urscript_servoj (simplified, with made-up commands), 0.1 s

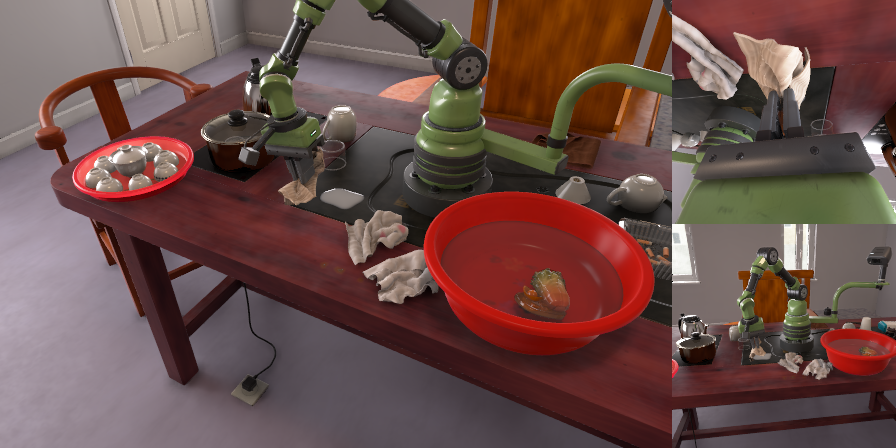R joints 34 45 104 -10 48 -63, 247 -158 102, -12 12 -98, 23 -96 -15, 4. Camera 784 471 593, -56 -57 -60, -69 72 -4
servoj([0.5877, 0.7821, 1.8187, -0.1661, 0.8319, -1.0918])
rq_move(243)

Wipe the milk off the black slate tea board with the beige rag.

servoj([0.7098, 0.7197, 2.0515, -0.1565, 0.7165, -1.1653])
rq_move(255)
